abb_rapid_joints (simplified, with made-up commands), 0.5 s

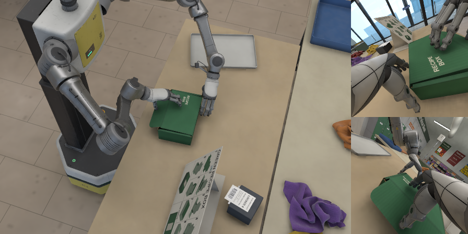R joints 61 39 -110 125 -15 -74 107, 479 2 93, 28 13 -95, 85 43 31, 104, tips 9 -10 132, 25 110 136, 7 113 135, -12 113 131. L joints 72 43 -112 72 -8 28 92, 636 87 57, -16 -17 -97, -35 93 -10, 104, tips 9 10 133, 25 -112 135, 7 -113 135, -11 -113 131. Torso joints 802. Base. Camera 906 -1062 1713, -19 52 -83, 94 35 1
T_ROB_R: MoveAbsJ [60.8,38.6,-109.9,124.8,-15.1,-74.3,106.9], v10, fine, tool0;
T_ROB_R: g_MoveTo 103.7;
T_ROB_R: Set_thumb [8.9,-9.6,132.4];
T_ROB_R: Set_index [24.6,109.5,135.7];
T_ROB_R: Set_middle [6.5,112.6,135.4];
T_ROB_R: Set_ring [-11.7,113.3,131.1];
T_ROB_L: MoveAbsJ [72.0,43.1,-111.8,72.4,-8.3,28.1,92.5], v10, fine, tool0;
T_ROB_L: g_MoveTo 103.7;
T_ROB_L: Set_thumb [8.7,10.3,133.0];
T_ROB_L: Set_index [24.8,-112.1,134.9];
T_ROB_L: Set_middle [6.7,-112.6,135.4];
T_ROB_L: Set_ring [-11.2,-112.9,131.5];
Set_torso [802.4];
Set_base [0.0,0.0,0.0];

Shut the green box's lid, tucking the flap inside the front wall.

T_ROB_R: MoveAbsJ [60.9,37.7,-107.8,133.4,-8.6,-88.2,107.7], v80, fine, tool0;
T_ROB_R: g_MoveTo 100.5;
T_ROB_R: Set_thumb [9.8,-5.4,133.3];
T_ROB_R: Set_index [24.7,112.4,134.7];
T_ROB_R: Set_middle [6.5,112.1,135.6];
T_ROB_L: MoveAbsJ [72.1,43.1,-111.8,72.5,-8.3,28.0,92.5], v10, fine, tool0;
T_ROB_L: Set_thumb [8.4,10.3,133.1];
T_ROB_L: Set_index [24.8,-112.2,135.3];
T_ROB_L: Set_middle [6.7,-112.7,135.4];
T_ROB_L: Set_ring [-11.2,-113.0,131.4];
Set_base [0.1,0.0,0.0];
